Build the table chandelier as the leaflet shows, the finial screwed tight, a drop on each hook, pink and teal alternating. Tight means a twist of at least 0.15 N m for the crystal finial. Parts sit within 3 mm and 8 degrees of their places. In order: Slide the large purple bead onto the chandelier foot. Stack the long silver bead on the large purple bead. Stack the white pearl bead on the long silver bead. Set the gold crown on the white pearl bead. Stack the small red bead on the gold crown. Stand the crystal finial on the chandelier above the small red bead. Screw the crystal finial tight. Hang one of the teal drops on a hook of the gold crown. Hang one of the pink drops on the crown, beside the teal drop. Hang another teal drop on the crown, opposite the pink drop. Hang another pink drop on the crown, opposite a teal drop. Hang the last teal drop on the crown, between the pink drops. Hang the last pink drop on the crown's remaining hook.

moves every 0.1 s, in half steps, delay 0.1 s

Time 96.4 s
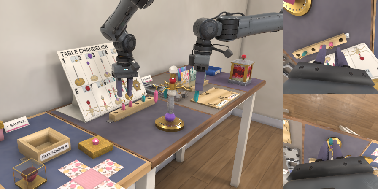C521 R552581483500600500478500403017e640517505 L482599507500600500410500457032e497495441

L500500500500442500500
L500500500
hold
hold
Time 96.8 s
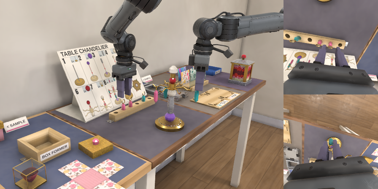C521 R552581483500600500478500403017e640516505 L482599507500600500437500422032e499498439

L500500500500500500500
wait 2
R486502503 L500518500
R475506506 L502536500
R473510506 L502536502
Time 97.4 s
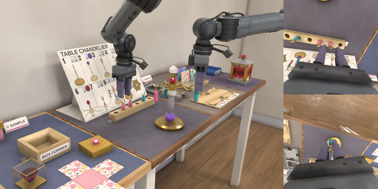C521 R551581483500600500478500402017e639517504 L482600507500600500437500422032e500498440

R479514505 L500528500500500500481
R482514504 L500518500
R486512503 L500510500
R490508502
